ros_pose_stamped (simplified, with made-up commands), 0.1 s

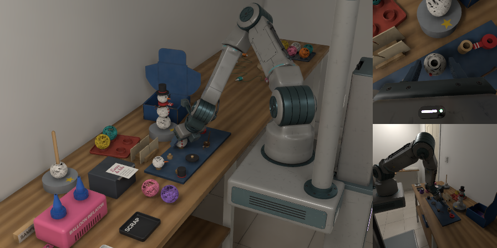R 504 -131 40, 54 -26 -80, -43 -90 0, 63. Base. Camera -260 1284 952, 41 -79 -46, -89 -46 -1
pose: {position: {x: 0.5042, y: -0.1309, z: 0.0398}, orientation: {x: 0.925, y: -0.210, z: 0.310, w: 0.069}}
gripper: {position: 0.0633}
base: {forward: 0.0000, left: 0.0000, turn_left: 0.000}

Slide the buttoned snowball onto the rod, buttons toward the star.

pose: {position: {x: 0.5042, y: -0.1311, z: 0.0397}, orientation: {x: 0.925, y: -0.210, z: 0.310, w: 0.069}}
gripper: {position: 0.0463}
base: {forward: 0.0001, left: 0.0000, turn_left: 0.000}
